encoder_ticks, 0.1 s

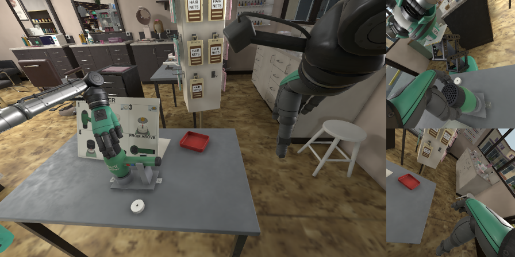R joints 121 35 -83 120 -101 95 -96, 425 -24 355, 0 0 -100, 100 0 0, 96, tips 15 -12 123, 21 106 124, 4 106 125, -13 107 122, -28 104 102. L joints 88 75 -80 74 116 -115 -127, 397 465 188, -1 -1 -100, 67 74 -1, 66, tips 15 -7 124, 24 -87 125, 6 -87 125, -10 -40 66, -21 -39 60. Torso joints 235. Base. Camera 144 34 542, 74 33 -59, 37 -93 -5
3422,2441,1101,3412,904,3124,959,96,15,-12,123,21,106,124,4,106,125,-13,107,122,-28,104,102,3052,2902,1141,2888,3373,738,606,66,15,-7,124,24,-87,125,6,-87,125,-10,-40,66,-21,-39,60,235,0,0,2048

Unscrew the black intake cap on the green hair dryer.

3422,2441,1101,3413,904,3124,959,96,15,-12,123,21,106,124,4,106,125,-13,107,122,-28,104,102,3051,2905,1143,2891,3375,740,612,60,15,-12,124,24,-83,125,6,-83,125,-10,-40,66,-21,-39,60,235,0,0,2048
